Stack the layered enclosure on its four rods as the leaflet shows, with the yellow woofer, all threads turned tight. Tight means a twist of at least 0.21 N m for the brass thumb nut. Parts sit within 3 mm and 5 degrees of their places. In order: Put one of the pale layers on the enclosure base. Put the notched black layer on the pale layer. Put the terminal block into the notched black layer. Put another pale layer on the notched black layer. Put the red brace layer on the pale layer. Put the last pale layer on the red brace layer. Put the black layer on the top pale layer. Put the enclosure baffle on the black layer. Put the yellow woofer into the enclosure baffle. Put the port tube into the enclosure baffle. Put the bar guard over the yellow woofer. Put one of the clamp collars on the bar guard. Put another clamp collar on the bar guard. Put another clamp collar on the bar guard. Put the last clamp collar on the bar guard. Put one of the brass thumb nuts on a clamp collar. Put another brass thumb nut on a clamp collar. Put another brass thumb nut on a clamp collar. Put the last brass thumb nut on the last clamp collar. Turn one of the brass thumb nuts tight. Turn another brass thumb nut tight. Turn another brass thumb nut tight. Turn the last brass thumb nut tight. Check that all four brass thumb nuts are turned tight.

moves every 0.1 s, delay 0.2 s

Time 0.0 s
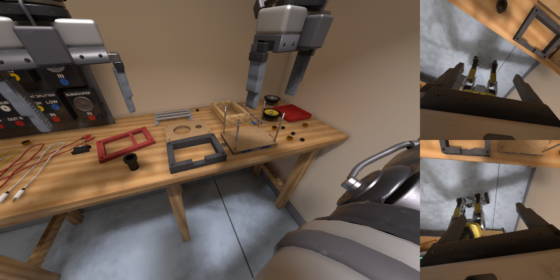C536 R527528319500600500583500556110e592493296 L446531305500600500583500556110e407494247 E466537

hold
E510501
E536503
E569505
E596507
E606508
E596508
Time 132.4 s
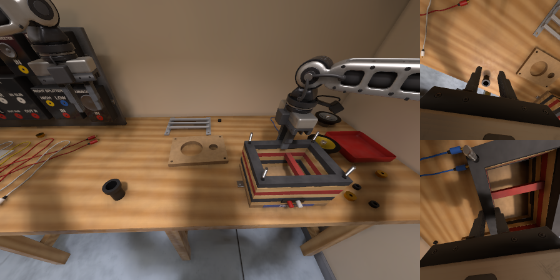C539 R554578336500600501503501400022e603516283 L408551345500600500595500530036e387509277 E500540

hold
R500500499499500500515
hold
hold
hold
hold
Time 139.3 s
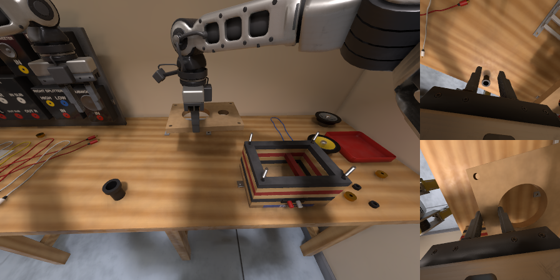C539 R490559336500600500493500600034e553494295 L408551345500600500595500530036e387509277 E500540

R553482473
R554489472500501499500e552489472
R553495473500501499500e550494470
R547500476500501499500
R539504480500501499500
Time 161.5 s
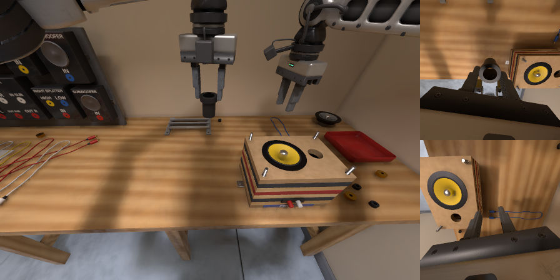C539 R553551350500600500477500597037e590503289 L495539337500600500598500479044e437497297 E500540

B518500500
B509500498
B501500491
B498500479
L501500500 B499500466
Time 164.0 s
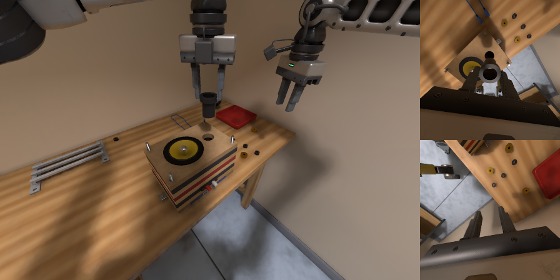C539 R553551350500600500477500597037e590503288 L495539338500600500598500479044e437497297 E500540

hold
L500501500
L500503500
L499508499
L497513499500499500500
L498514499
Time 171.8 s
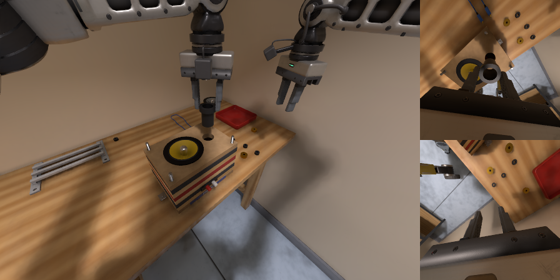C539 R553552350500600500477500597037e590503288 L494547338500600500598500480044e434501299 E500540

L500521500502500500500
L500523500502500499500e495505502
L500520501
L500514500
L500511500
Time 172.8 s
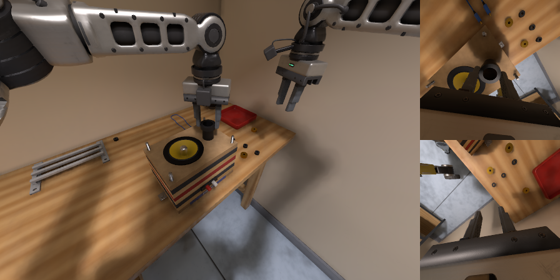C539 R553551350500600500477500597037e590503288 L494561338501600503598500480044e431505300 E500540

L500504500
L500510500
L500517500
L500521500
L500518500
L500511500
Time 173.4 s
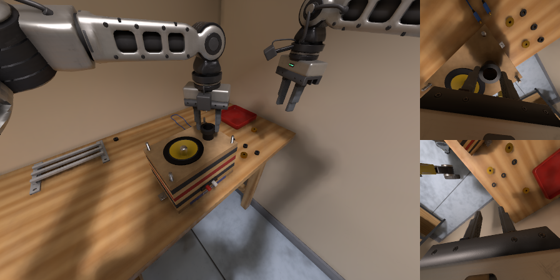C539 R553551350500600500477500597037e590503288 L494565338501600503598500480044e431507301 E500540

hold
hold
L500502500
hold
L500502500500500500515
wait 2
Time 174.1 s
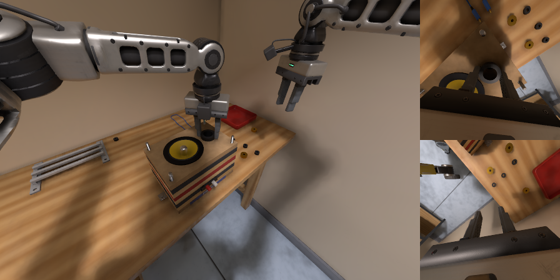C539 R553551350500600500477500597037e590503288 L494570338501600503598500480044e431510302 E500540

hold
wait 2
L500492500
L498484500
L490476500500502500500e493487494
L479473499500503500465
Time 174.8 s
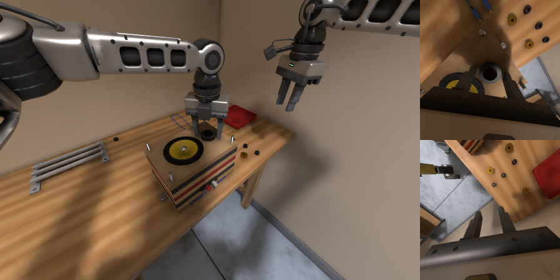C539 R553551350500600500477500597037e590503288 L494568338501600503598500480059e430509301 E500540

L464478499500505501500
L452486499499507501500
L443493498499509500500e454500484
L439498498500509500500e452503480
L438503498500509501500e455508479
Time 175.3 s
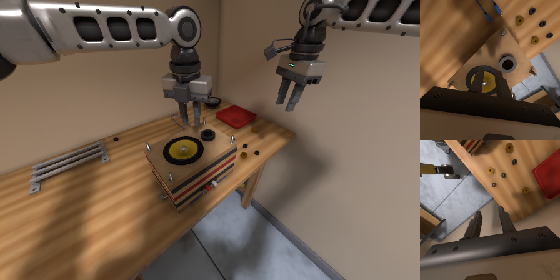C539 R553551350500600500477500597037e590503288 L476558337500600503596501471024e413505295 E500540

L439507498499510501500e458511478
L439511498499510501500e462513477
L439514498499509501500e464516475
L440516498499509500500e468517475
L440517499499509500500e472516475
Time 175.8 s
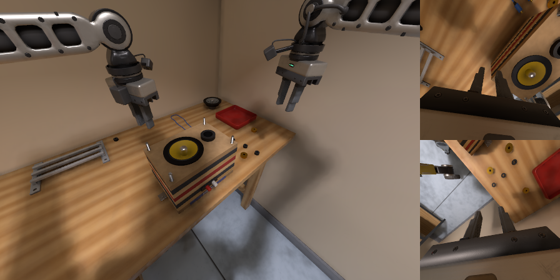C539 R553552350500600500477500597037e590503288 L442561336500600502589501454024e390511282 E500540

L440517499500509501500e476515475
L440517498500509501500e479515476
L440517498499509501500e482515477
L440517499499509501500e486512480
L440517499500509501500e489511483
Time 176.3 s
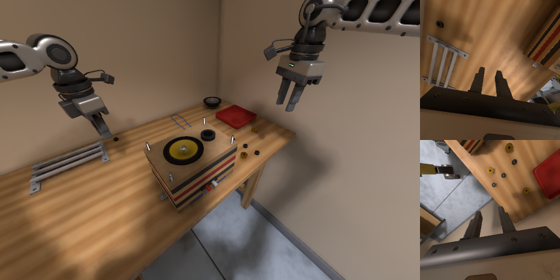C539 R553551350500600500477500597037e590503288 L409570335500600501580500440024e377520268 E500540

L441518498500509500500e491510485
L444519498500509500500
L449519499500508501500
L461521499500506501500
L475522500500504501500
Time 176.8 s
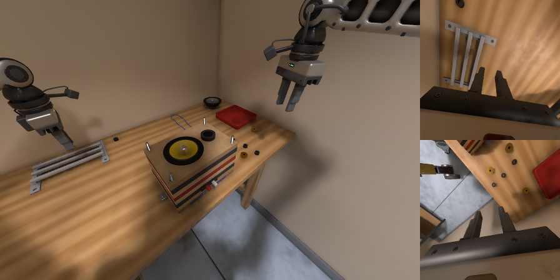C539 R553552350500600500477500597037e590503288 L377580334501600500569500427024e373526262 E500540

L487519500
L495513500500501500500
hold
hold
hold
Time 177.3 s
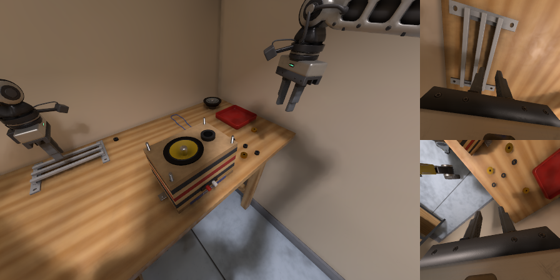C539 R553552350500600500477500597037e590503288 L367590334500600500565500424024e372528262 E500540

hold
L501505501
L501511501
L501519501
L501523502
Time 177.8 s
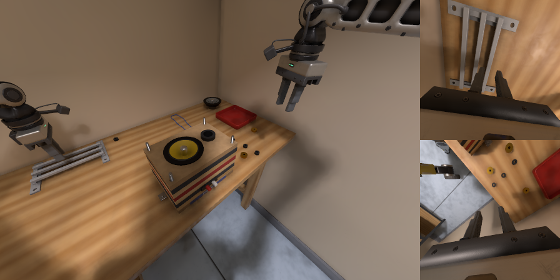C539 R553552350500600500477500597037e590503288 L368592334500600500565500424024e373529262 E500540

L500524501
L500522500e502503504
L500517500
L500511501
L500506500
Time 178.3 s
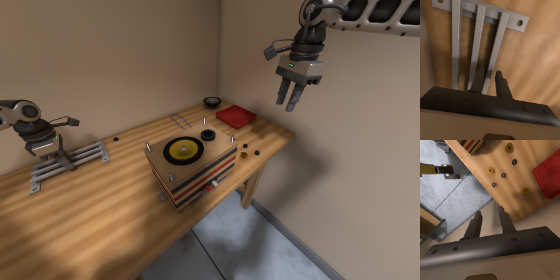C539 R553551350500600500477500597037e590503288 L368603334500600500565500424024e373531265 E500540

hold
hold
L500500500500500500475
hold
hold
hold
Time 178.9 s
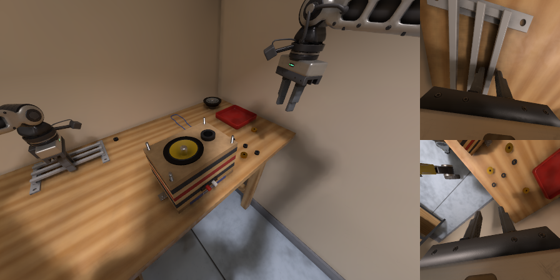C539 R553551350500600500477500597037e590503288 L368605335500600500565500424011e374532265 E500540

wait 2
L503493499
L508484499
L519471498
L531462495
L545461494
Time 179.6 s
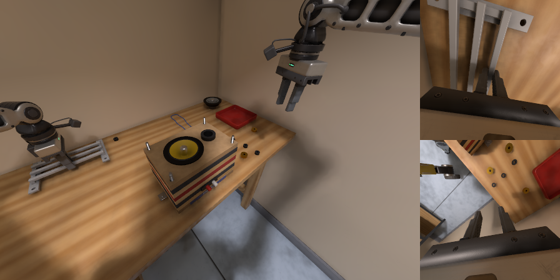C539 R553551350500600500477500597037e590503288 L370601334500600499565499424011e373530263 E500540

L554465492e500488498
L558466492e503487504
L559467491e505486507
L559467491
L560467491
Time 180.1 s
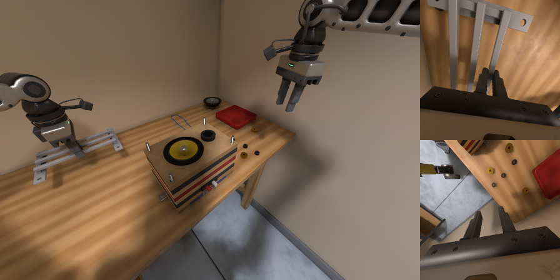C539 R553552350500600500477500597037e590503288 L397581330500600500565500424011e373524263 E500540

L560467491
L560467491
L560467491e523475524
L560468492
L561472491
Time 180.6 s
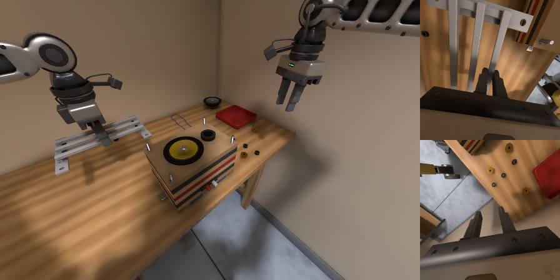C539 R553551350500600500477500597037e590503288 L429564325500600500565500424011e382514274 E500540

L562477491
L563481491e540478525
L561484491e543478522
L551490492500499500500e537484517
L539496494e529491513
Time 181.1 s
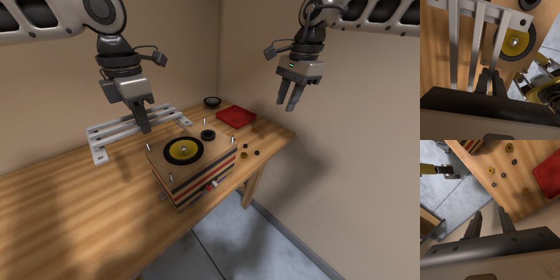C539 R553552350500600500477500597037e590503288 L463551320500600500565500424011e402502287 E500540

L523503497e517498508
L510508499e507502504
L503508500e501502502
L501505500
hold
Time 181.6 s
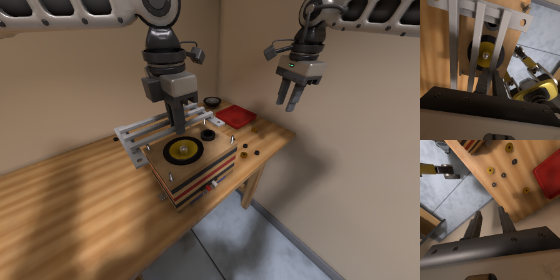C539 R553551350500600500477500597037e590502288 L478552318500600499566499424011e410500292 E500540

hold
hold
L504502501
L509506502
L517511504
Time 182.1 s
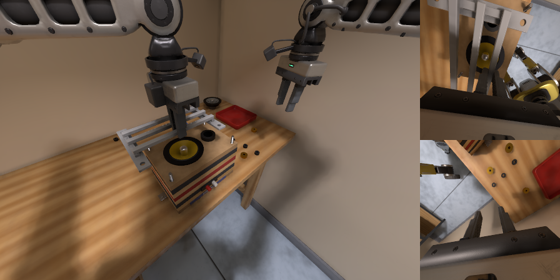C539 R553552350500600500477500597037e590503288 L478554318500600499565499424011e411501292 E500540

L522513506501500500500
L520514505
L514514504
L507512502
L503510500
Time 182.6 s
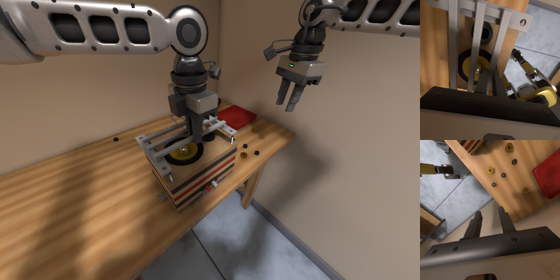C539 R553552350500600500477500597037e590503288 L488561320500600500565500424011e419504297 E500540

L501507500
L500505500
hold
hold
hold
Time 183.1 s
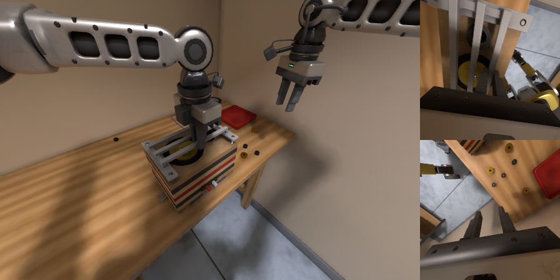C539 R553552350500600500477500597037e590503288 L489565321500600500565500424011e420506298 E500540

L500500500
L500502500e501498499
L500506500e501499500
L500508499e500502501
L500508499e500503501
L500505500e500503501
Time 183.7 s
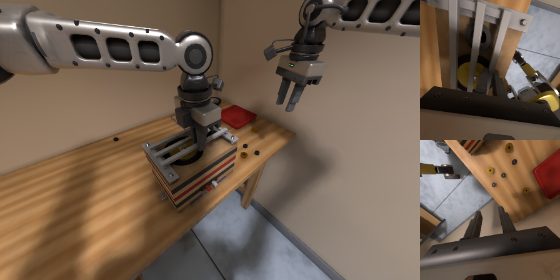C539 R553552350500600500477500597037e590503288 L488568321500600500565500424011e420506298 E500540

L500502500e500501500
Le500499500
hold
hold
L500501500500500500513
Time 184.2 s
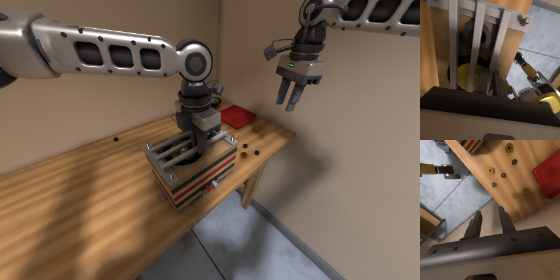C539 R553552350500600500477500597037e590503288 L488569321500600500565500424011e420507298 E500540

hold
hold
hold
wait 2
L499492500
L498484501500499500500
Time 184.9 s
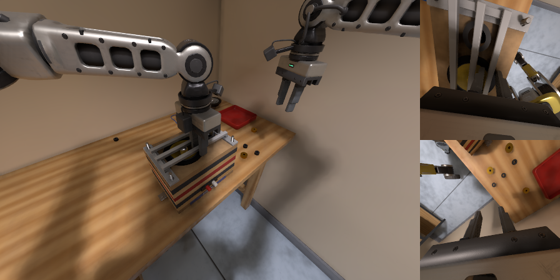C539 R553552350500600500477500597037e590503288 L488570321500600500565500424024e420507299 E500540

L491476506500496500500
L481474511501492501509
L467480517502486501500
L456488523502482501500e475495487
L448496528503479502500e473499486
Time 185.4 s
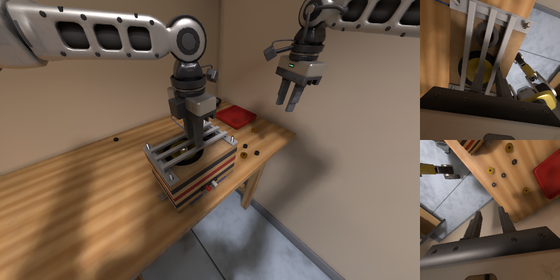C539 R553552350500600500477500597037e590503288 L482559324500600501572501430033e414503295 E500540

L445502530503477502500e473504487
L444508530504477501500e474508488
L445512530504478501500e477510490
L445516529504478501500e481511492
L446519529504478501500e483512493
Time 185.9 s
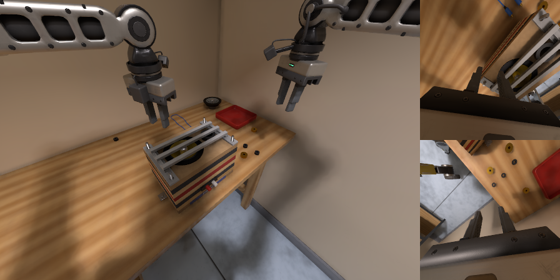C539 R553551350500600500477500597037e590503288 L453559339496600506594506465033e400506288 E500540

L446520529505478500500e486513495
L446520530505478500500e490512497
L446520529505478500500
L447520529505478500500
L447520529505478499500
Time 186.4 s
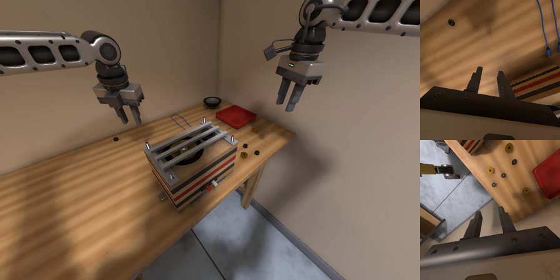C539 R553551350500600500477500597037e590503288 L423570356492599511599507508033e393513286 E500540

L447520529506479499500
L450520528506480499500
L455521525505482499500
L466523520504486499500
L478524514503490500500
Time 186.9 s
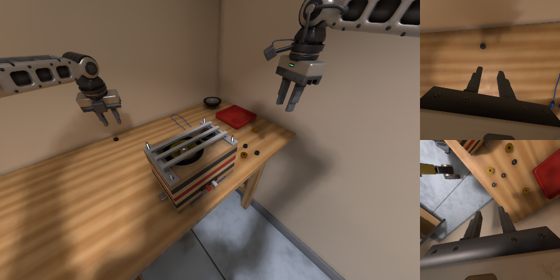C539 R553551350500600500477500597037e590503288 L394581371488598517588503547033e396523291 E500540

L490519508502495500500
L497513504e505506504
L500506501e502500502
L501502501
hold
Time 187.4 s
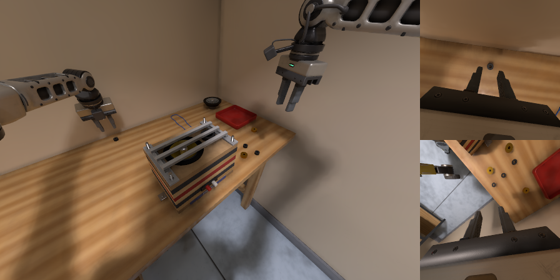C539 R553551350500600500477500597037e590503288 L385591376487597518582500558033e400529294 E500540

hold
L501504501
L501510501
L502518501
L502523502
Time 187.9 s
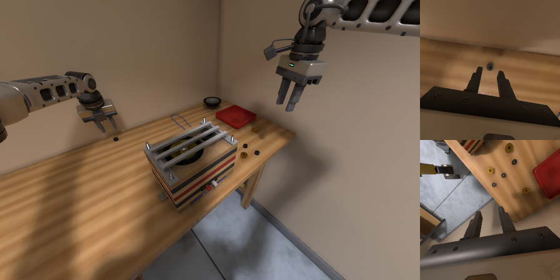C539 R553551350500600500477500597037e590503288 L386593376487597518582500557033e400530295 E500540

L501524502
L500522501
L500517500
L500511500
L500505500
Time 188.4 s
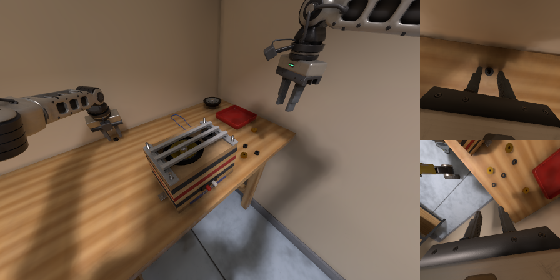C539 R553551350500600500477500597037e590503288 L386605377487597518582500557033e403537296 E500540

hold
hold
L500500500500500500466
hold
hold
hold
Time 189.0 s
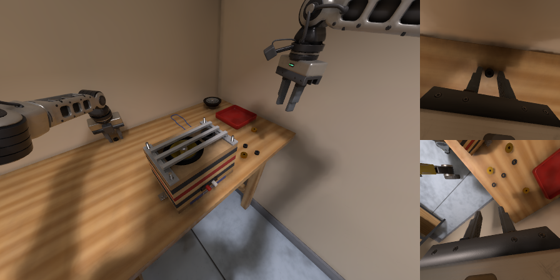C539 R553551350500600500477500597037e590503288 L386606377487597518582500557019e403538296 E500540

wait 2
L502493498
L505485496
L512475490500501500500
L521469483500503500500e476469482
L530467475500504499500e475467478
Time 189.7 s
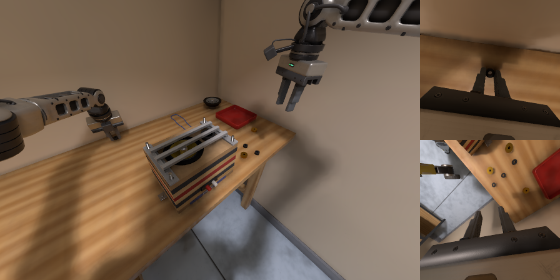C539 R553551350500600500477500597037e590503288 L388602375487597519582500557019e398532293 E500540

L537468469499505499500
L541469465499505500500
L543470465499505500500
L543470465499506499500
L543470465499506499500e495481487
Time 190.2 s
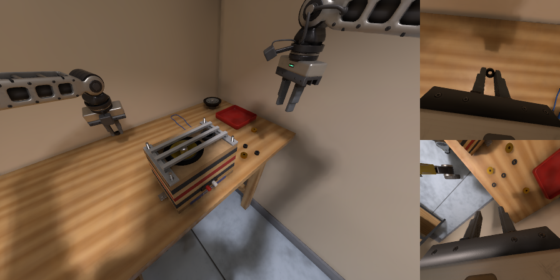C539 R553552350500600500477500597037e590503288 L407585360488597520587500550019e387518282 E500540

L543470465499505500500
L544470465499505500500
L544470465499506500500
L543470466499506500500
L542472467500505500500e510480500
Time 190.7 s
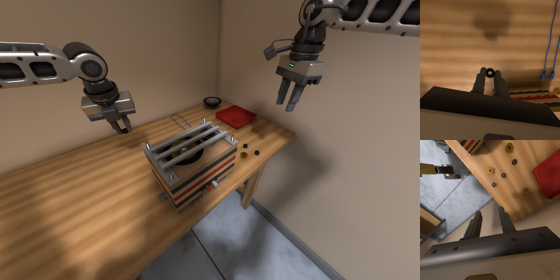C539 R553551350500600500477500597037e590503288 L430568341491597521591500541019e386509277 E500540

L539475469500505499500e512480501
L532482475499504499500e511485502
L523491482499503500500
L513501490
L506507495
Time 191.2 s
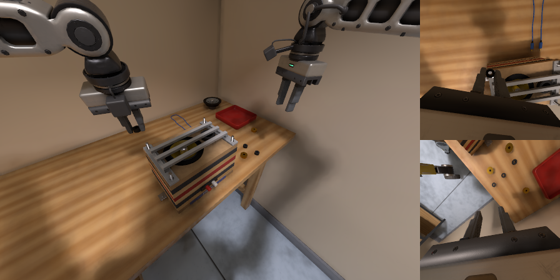C539 R553552350500600500477500597037e590503288 L450555325493597522594500533019e392500277 E500540

L502508499
L500506500
hold
hold
hold
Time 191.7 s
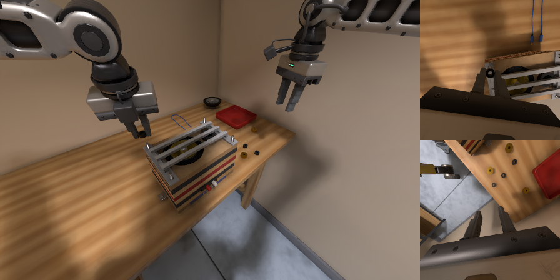C539 R553551350500600500477500597037e590503288 L452558323492597521595500532019e392501278 E500540

L500503501
L500507501
L501511500
L501513500
L500512500
L500510500
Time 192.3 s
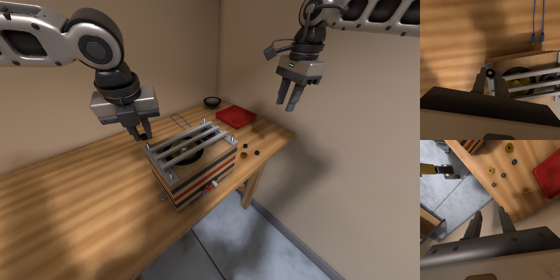C539 R553551350500600500477500597037e590503288 L452562323492597521595500532019e392502279 E500540

L500507500
L500506500
hold
hold
L498504501
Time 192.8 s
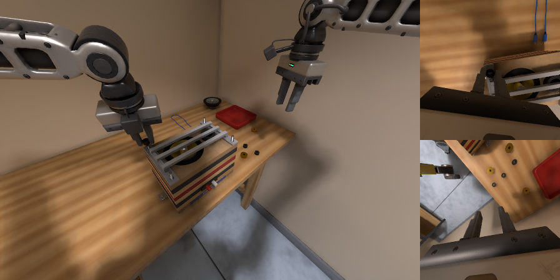C539 R553551350500600500477500597037e590503288 L452564323492597523595500532019e392503280 E500540

L497502501
L497502500
L499500498
L500499497
L501499496
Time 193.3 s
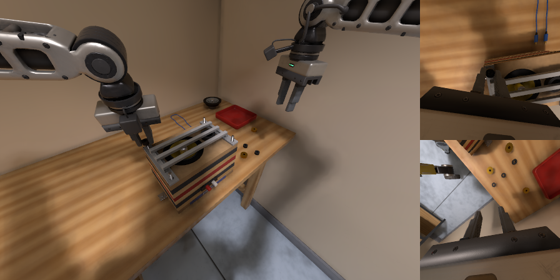C539 R553551350500600500477500597037e590503288 L452565323493597522595500532019e391504279 E500540

L503499497
L504499498
L503500499
L503500501
L502499502
